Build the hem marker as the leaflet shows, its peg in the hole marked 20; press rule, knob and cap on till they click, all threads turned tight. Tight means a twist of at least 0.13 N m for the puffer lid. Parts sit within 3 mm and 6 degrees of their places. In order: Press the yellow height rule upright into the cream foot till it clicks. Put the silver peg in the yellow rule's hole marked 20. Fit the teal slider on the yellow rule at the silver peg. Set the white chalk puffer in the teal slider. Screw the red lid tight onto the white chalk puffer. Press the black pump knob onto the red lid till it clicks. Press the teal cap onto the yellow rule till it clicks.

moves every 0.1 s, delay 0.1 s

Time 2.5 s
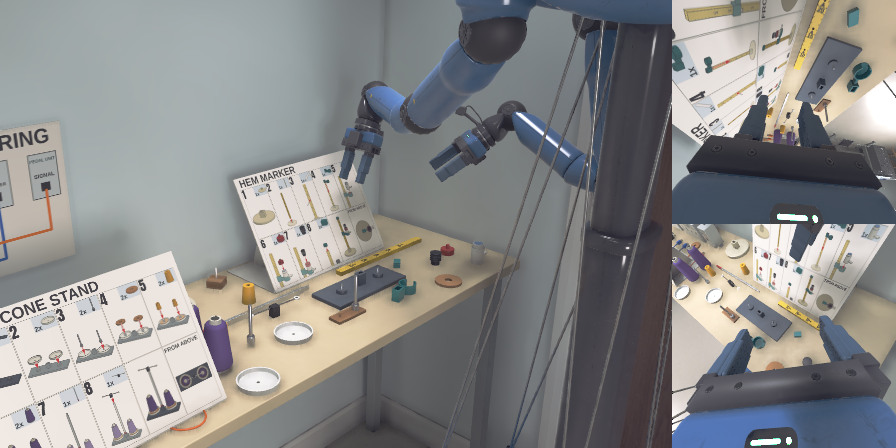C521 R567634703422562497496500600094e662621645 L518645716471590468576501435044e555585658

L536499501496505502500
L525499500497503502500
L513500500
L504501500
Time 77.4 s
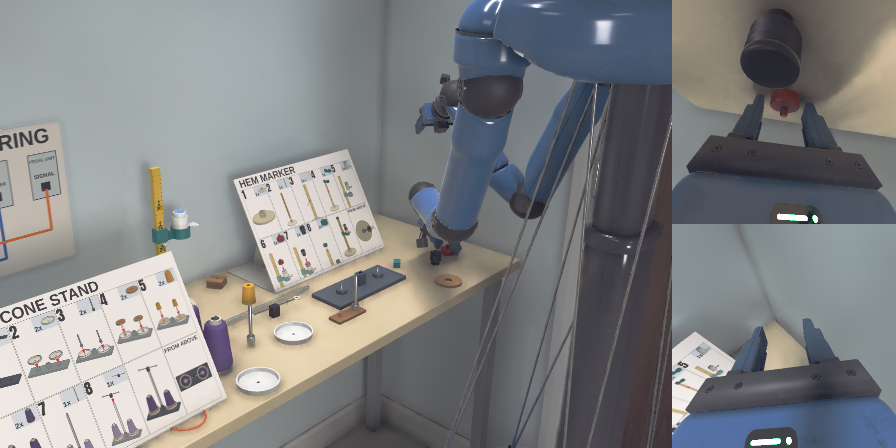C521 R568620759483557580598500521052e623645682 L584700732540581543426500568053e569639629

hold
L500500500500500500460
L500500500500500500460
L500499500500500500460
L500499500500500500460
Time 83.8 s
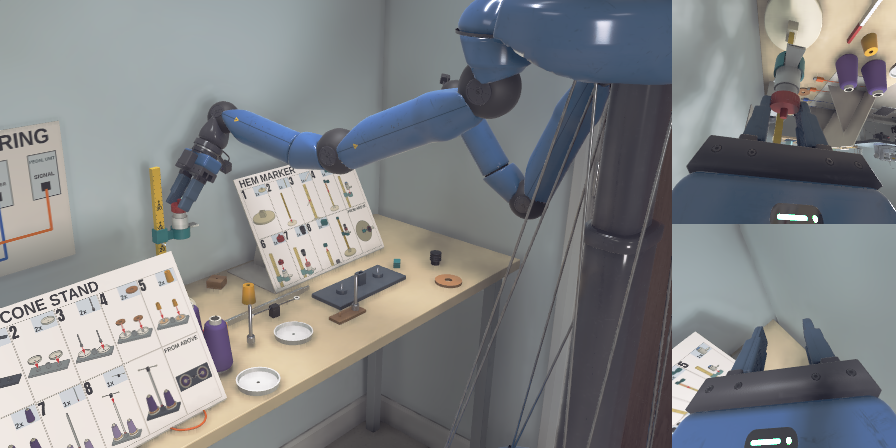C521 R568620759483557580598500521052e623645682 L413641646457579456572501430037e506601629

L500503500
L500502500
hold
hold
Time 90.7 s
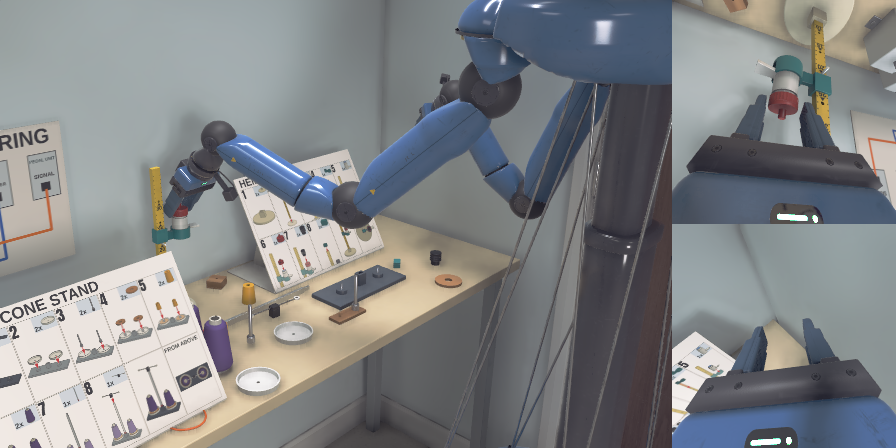C521 R568620759483557580598500521052e623645682 L413643648443580519466498406049e515624609

L500499497501456501500
L500499497501456501500
L500500497500456501500
L500500498500455501500
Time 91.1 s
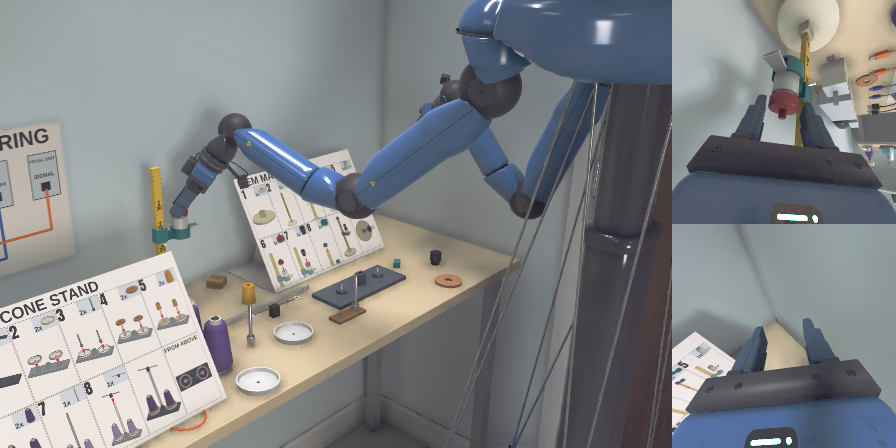C521 R568620759483557580598500521052e623645682 L413643646443579479533499405049e514619619

L501499498501457501500
L502498498501466501500
L502499498500477500482
L502499499500488500500
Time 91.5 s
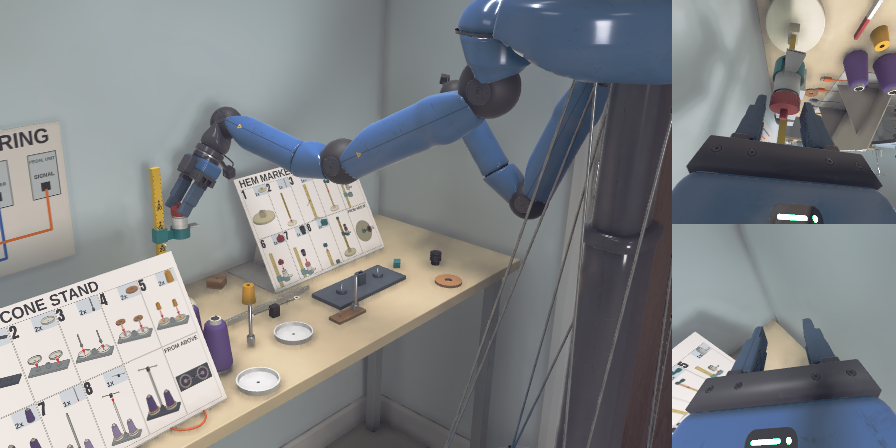C521 R568620759483557580598500521052e623645682 L413643646456579457570500428049e506603629

hold
hold
L500500500500502500500
L499500501500509500500
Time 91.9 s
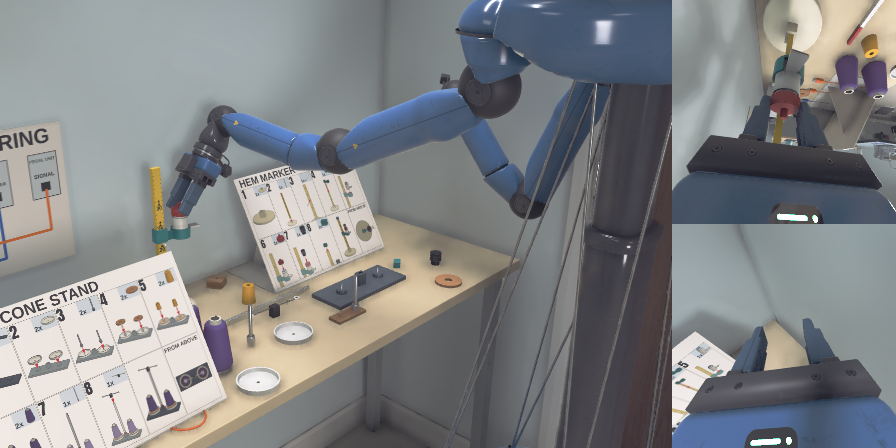C521 R568620759483557580598500521052e623645682 L413642646457579456571500430038e506602629

L499500501500518499500
L499500501500530499490
L499500502500540499500
L499500502499543499500
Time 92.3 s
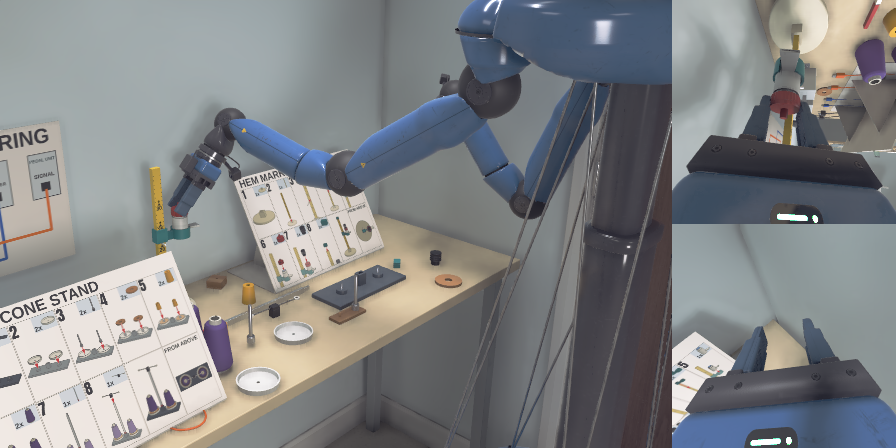C521 R568620759483557580598500521052e623645682 L413642647442580483527499404038e513616621

L499501502499544500500
L500501503499544500500
L500500503499544499500
L500501502499544499500
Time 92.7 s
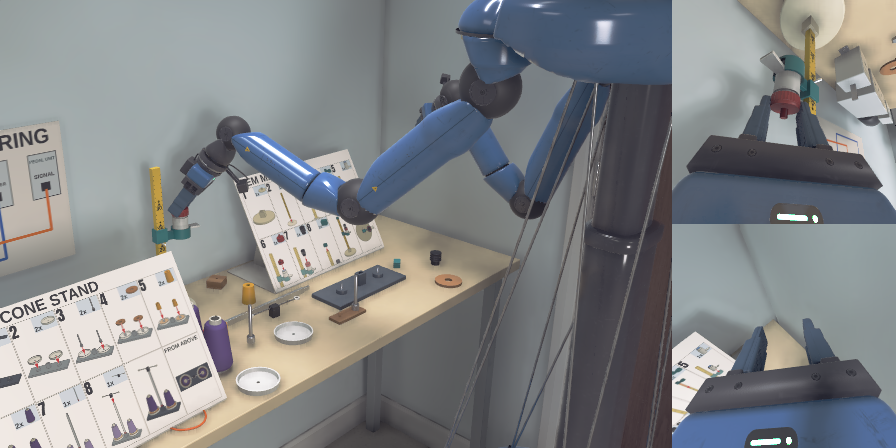C521 R568620759483557580598500521052e623645682 L413643648443580517469497405038e516624610

L501501502499542499500
L501500501499534499500
L501500500500524499500
L500500500500513500500
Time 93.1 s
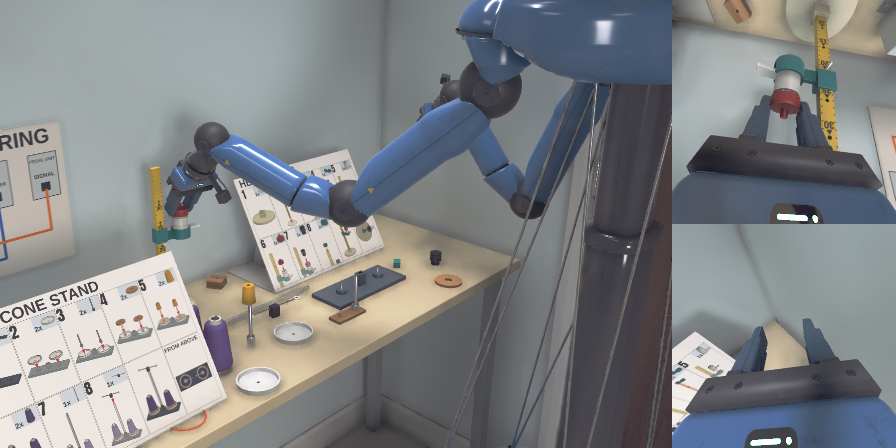C521 R568620759483557580598500521052e623645682 L413643649459581542426497433038e510621604

L500500500
hold
hold
L500500499500500500511
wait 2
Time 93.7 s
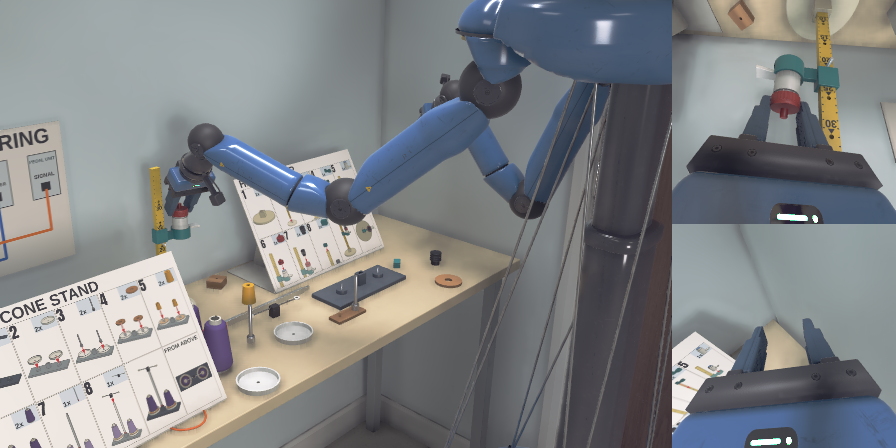C521 R568620759483557580598500521052e623645682 L413643649461581544423497436038e510620604

hold
hold
hold
L500500500500495500500
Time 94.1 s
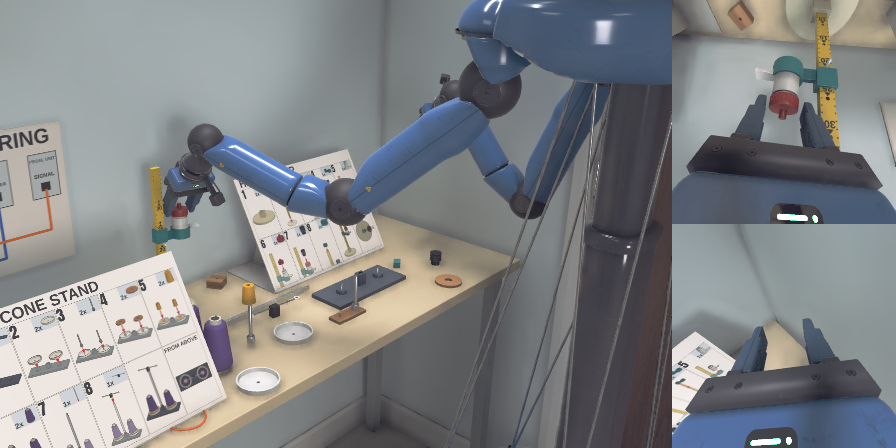C521 R568620759483557580598500521052e623645682 L413643648461581544423497436049e510620604

L500499500500486500500
L499499500500476500500
L499500499500465501500
L499500498501458501500
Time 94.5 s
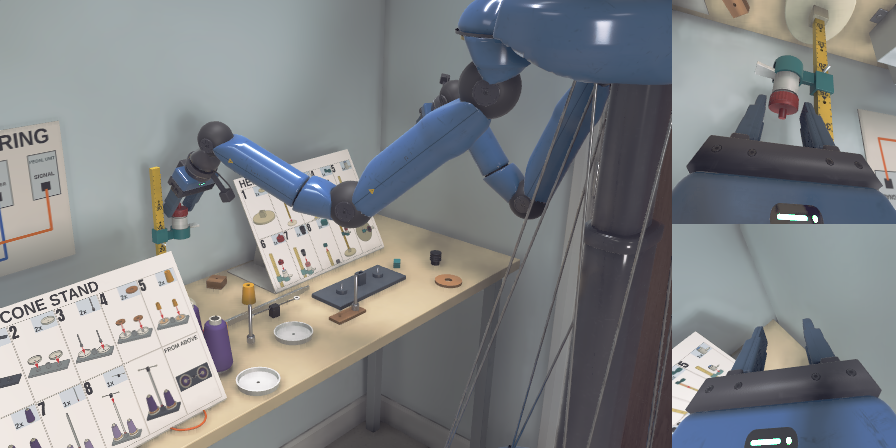C521 R568620759483557580598500521052e623645682 L413643648447581527451497413049e514624608

L499499498501456501500
L500499497501456501500
L500500497501456501500
L500500497501456501500
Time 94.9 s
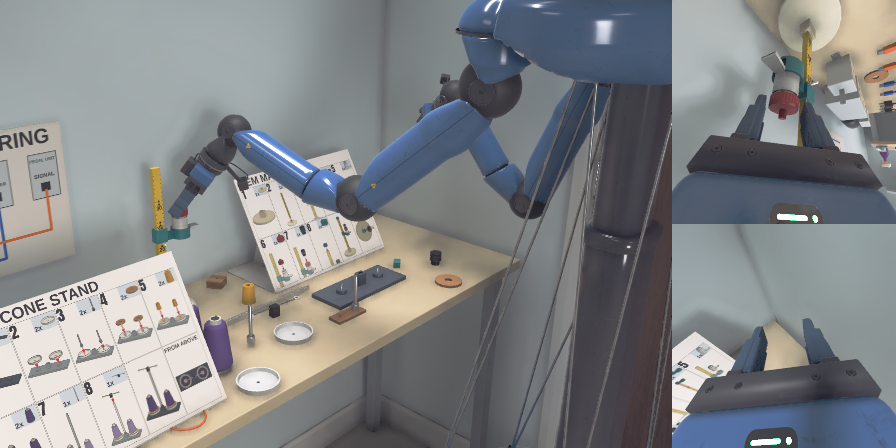C521 R568620759483557580598500521052e623645682 L412643647441580489516499401049e515620618

L501499498500455501500
L502499498500461501500
L503499499501471501500
L502499498501482500482
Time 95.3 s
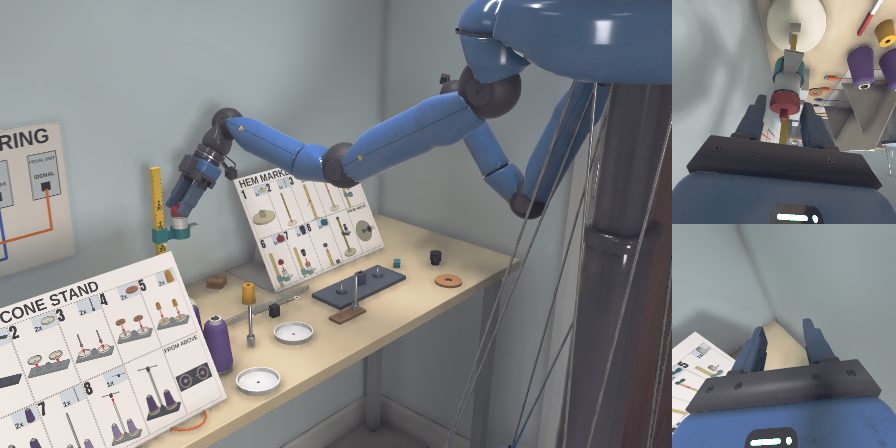C521 R568620759483557580598500521052e623645682 L413643646455579459567500426049e507604628

hold
L501499499500499500500
L501500500
hold
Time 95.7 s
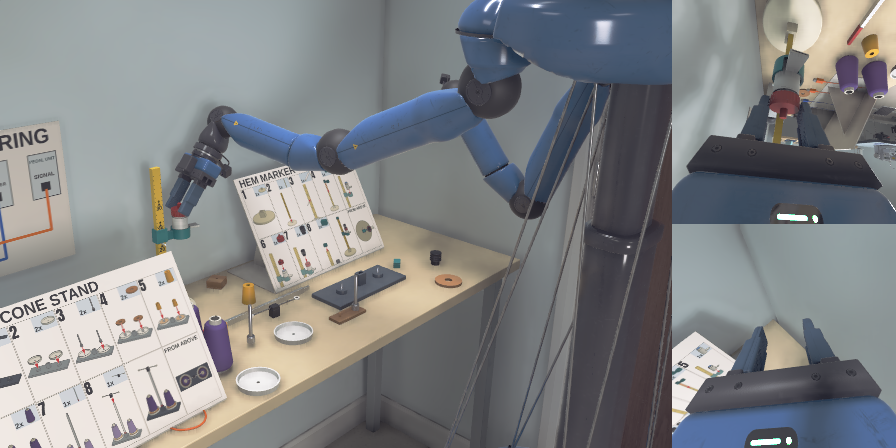C521 R568620759483557580598500521052e623645682 L413643646457579456572500430038e506601629

hold
L500500500500505500500
L499500500500513500500
L499500501500524499490
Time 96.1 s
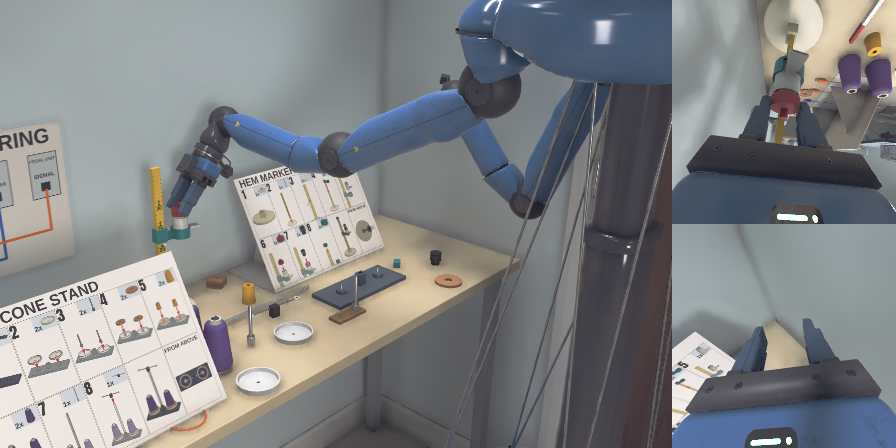C521 R568620759483557580598500521052e623645682 L413643646452579462561500421038e508606628

L499500502500535499500
L499501502499542499500
L499501502499544499500
L500500503499544499500
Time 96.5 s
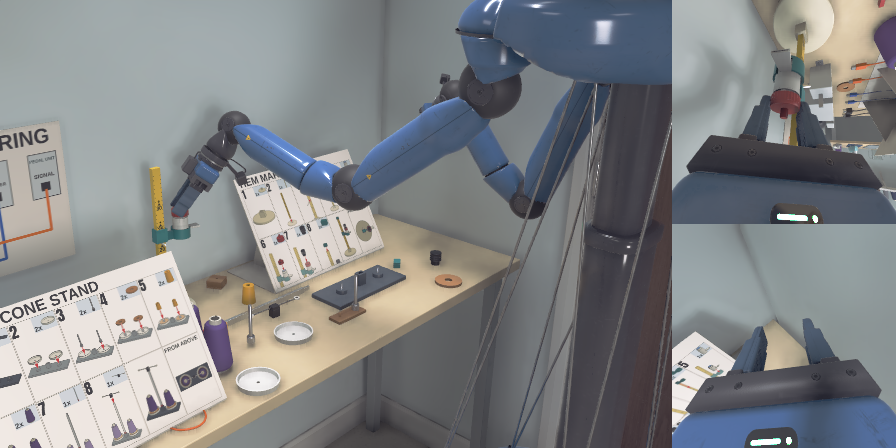C521 R568620759483557580598500521052e623645682 L413643647440580497503498400038e515621617

L500501503499545499500
L500501503499545499500
L501501502499544499500
L501500501500538499500
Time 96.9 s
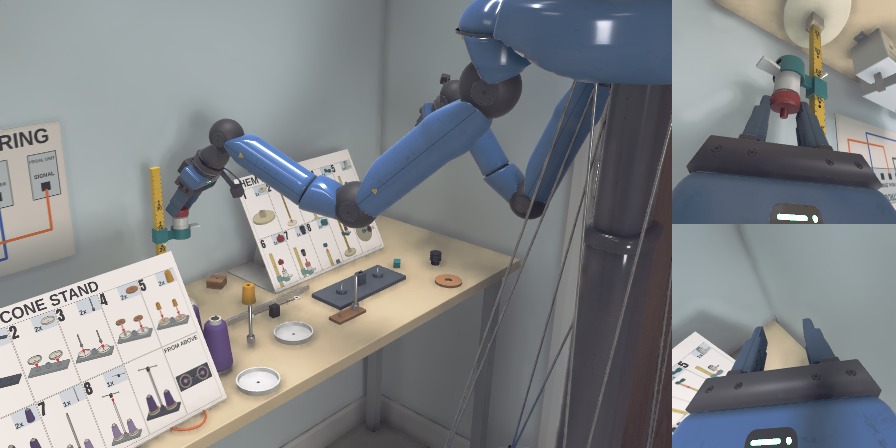C521 R568620759483557580598500521052e623645682 L413643648451581534440497420038e514623607

L501500501500529499500
L501500500499518500500
L500500500500507500500
L500500500500502500500
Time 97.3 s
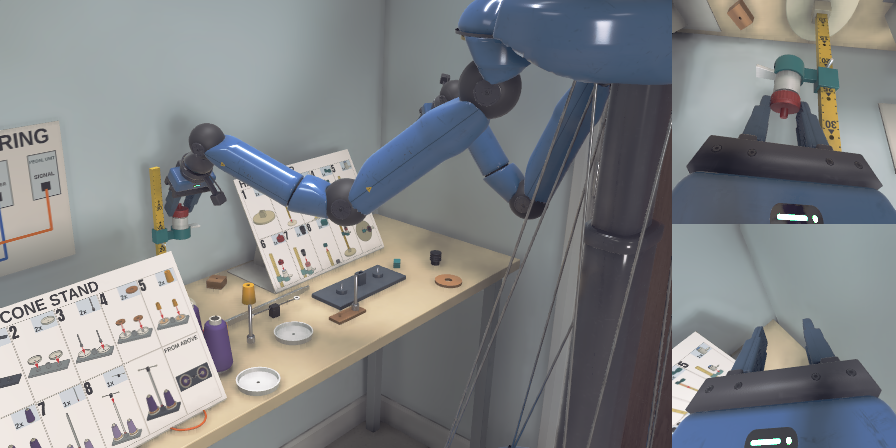C521 R568620759483557580598500521052e623645682 L413643649460581543424497436038e510621604

hold
hold
L500500499500499500511
hold
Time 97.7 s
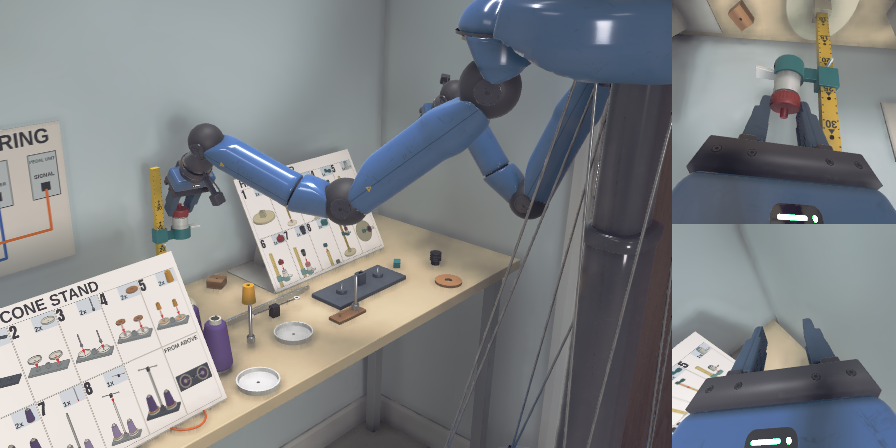C521 R568620759483557580598500521052e623645682 L413643649460581543423497436038e510621604

hold
hold
hold
hold
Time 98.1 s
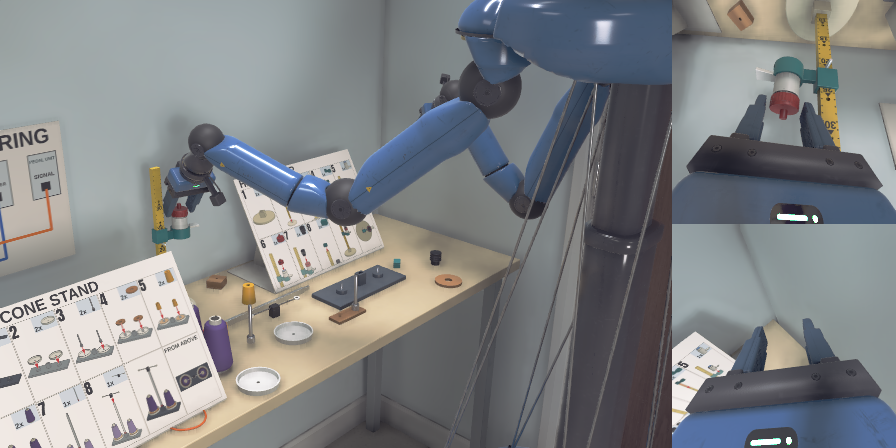C521 R568620759483557580598500521052e623645682 L413643648460581543424497436049e510621604

L500499500500499500500
L499499500500492500500
L499500500500482500500
L499500499501470500500
L499500498501460501500
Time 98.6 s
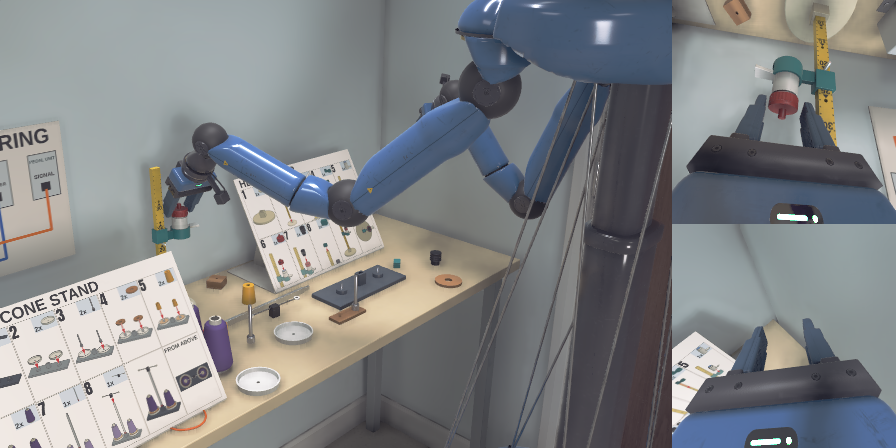C521 R568620759483557580598500521052e623645682 L413643648450581531444498417049e513623607

L500500498500457501500
L500499498500456501500
L500499497501456501500
L500500497501456501500
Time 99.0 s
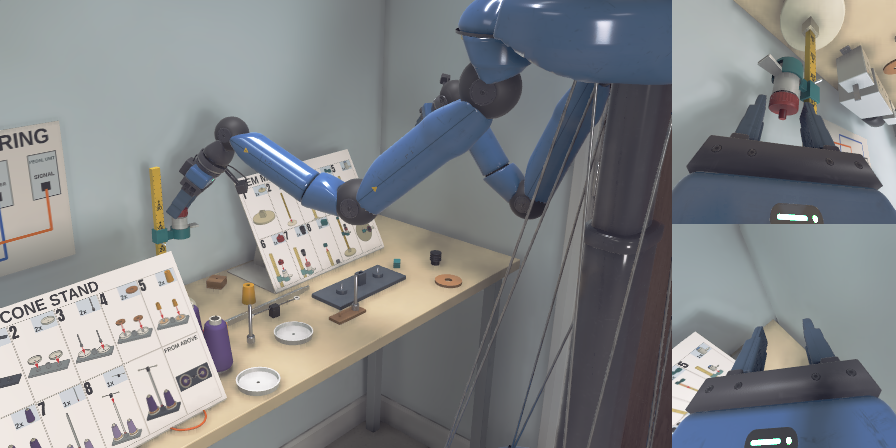C521 R568620759483557580598500521052e623645682 L413643647440580499499498400049e515621616

L500500497501456501500
L501499498500458501500
L502499498500466501500
L502498499501476501482
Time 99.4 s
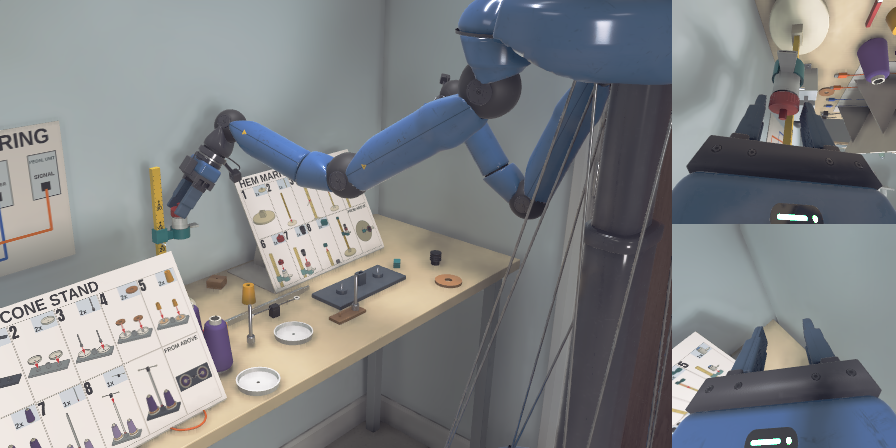C521 R568620759483557580598500521052e623645682 L413643646451579463559499420049e508606627

L502499499501487500500
hold
L501500499500500500500
hold
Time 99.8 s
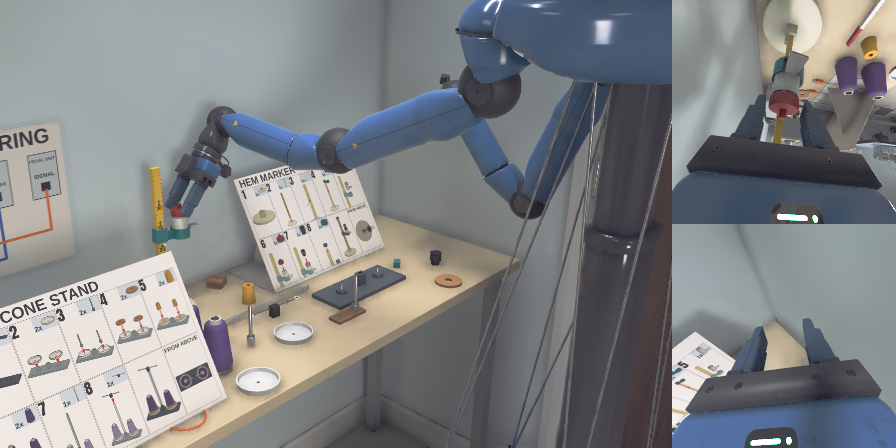C521 R568620759483557580598500521052e623645682 L413643646458579456572500431043e506601629

hold
L500500500500502500500
L499500501500509500500
L499500501500518500490
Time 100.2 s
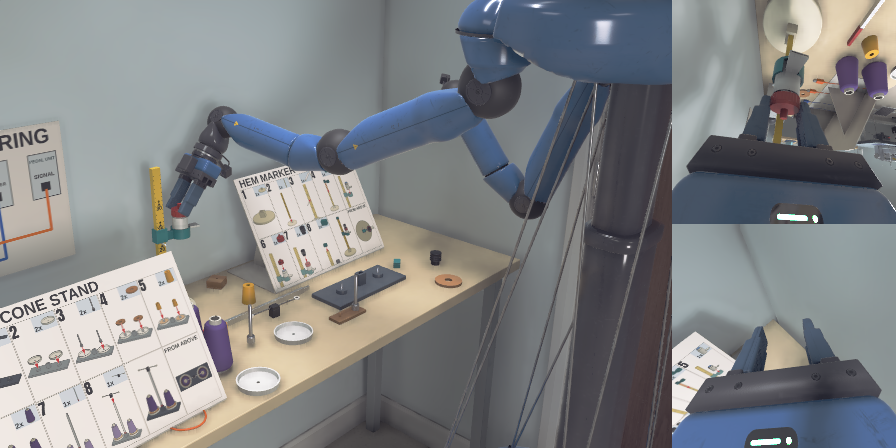C521 R568620759483557580598500521052e623645682 L413643646456579457570500428038e507604628

L499500501499530499500
L499500502499540499500
L499500502499543499500
L499500502499544500500
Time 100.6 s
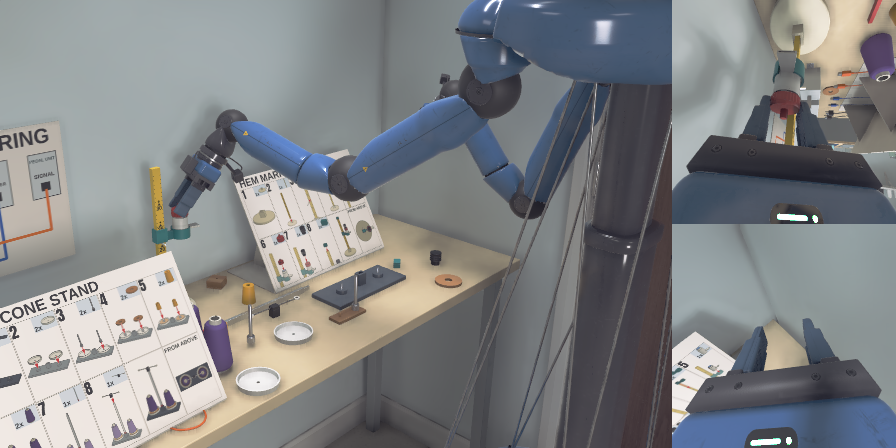C521 R568620759483557580598500521052e623645682 L413643647442580482527498404038e515620618

L500500502499544500500
L500500503499544499500
L500501503499545499500
L501500502499543499500
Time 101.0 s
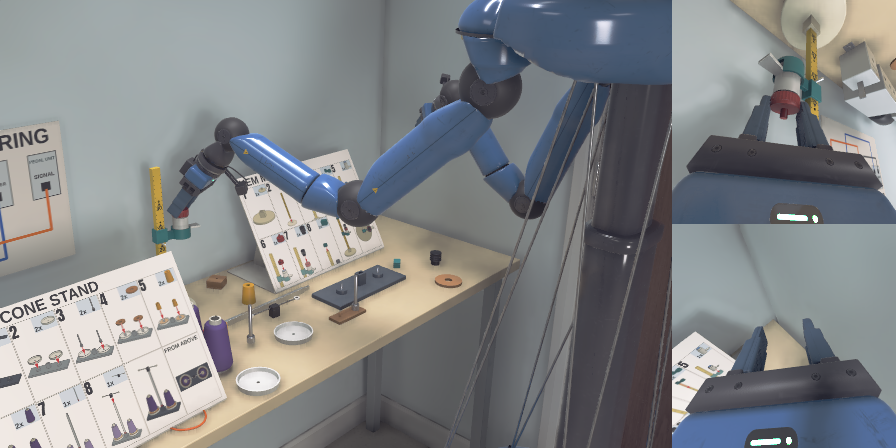C521 R568620759483557580598500521052e623645682 L413643648447580526453497412038e515624608

L501500501500534499500
L501500501500524499500
L500500500500512500500
hold
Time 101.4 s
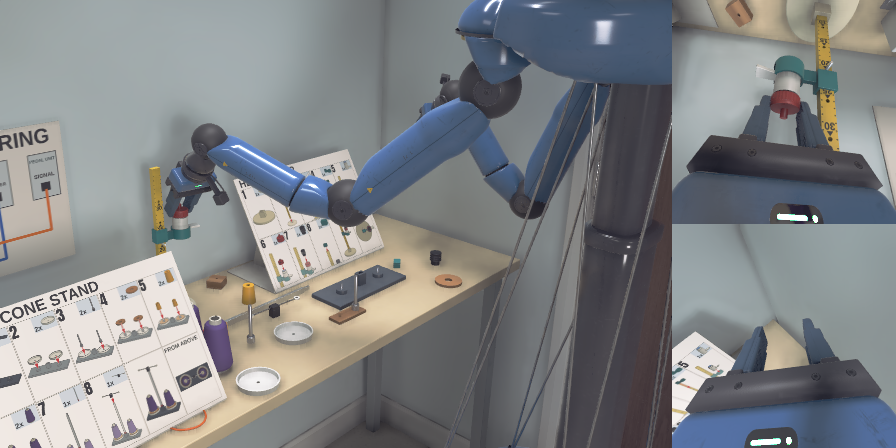C521 R568620759483557580598500521052e623645682 L413643649461581544424497436038e510621604

hold
hold
hold
L500500499500500500511
hold
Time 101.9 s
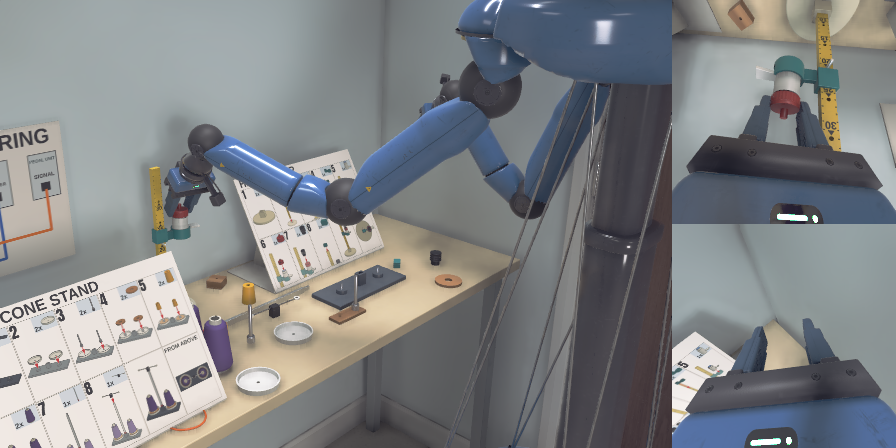C521 R568620759483557580598500521052e623645682 L413643649461581544423497436038e510621604

hold
L500500500
L500500500500496500500
L500499500500487500500
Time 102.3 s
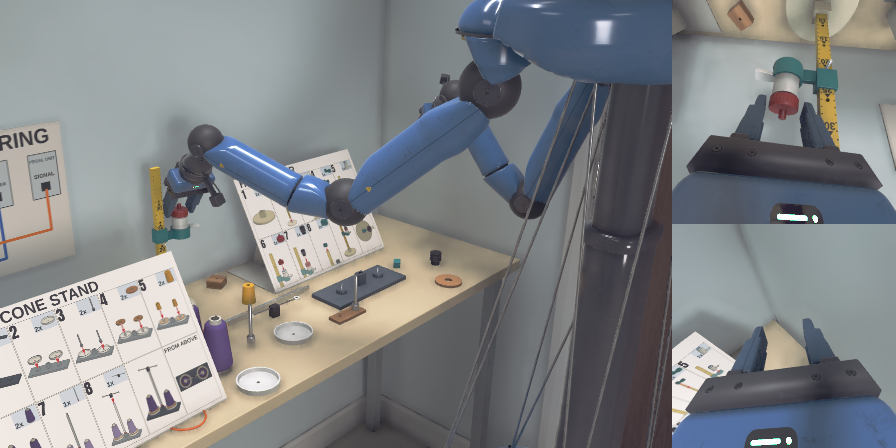C521 R568620759483557580598500521052e623645682 L413643648459581543425497434049e510621604

L499499500500476501500
L499500499500465501500
L500500498501458501500
L499499498501456501500
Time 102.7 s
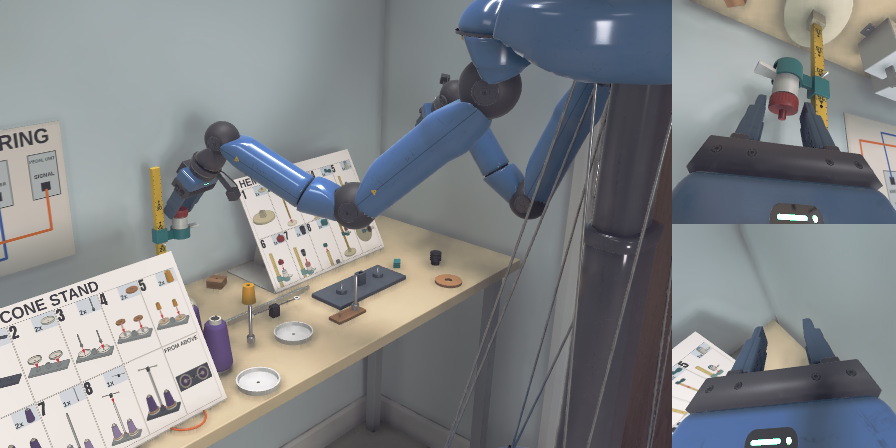C521 R568620759483557580598500521052e623645682 L413643648443580518466498406049e516624610

L499499497501456501500
L500499497501456501500
L501500497501456501500
L501500498500456501500
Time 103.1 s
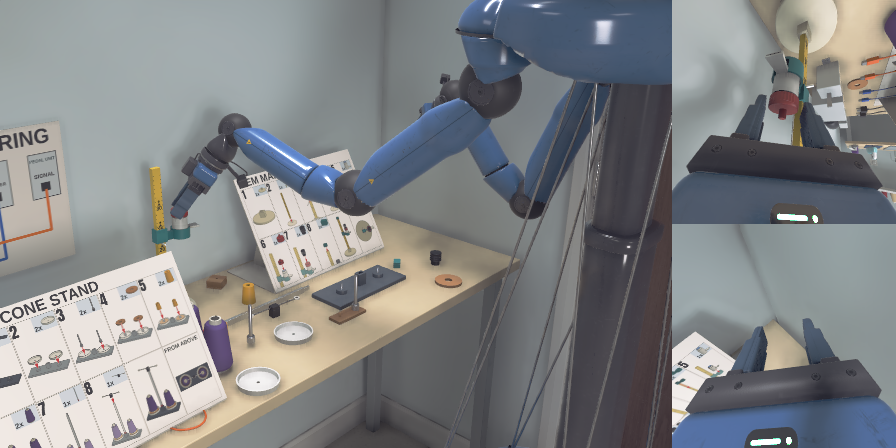C521 R568620759483557580598500521052e623645682 L413643646445579475540499408049e514617621

L502499498500461501500
L502498499501471501500
L502499499501482500482
L501499499
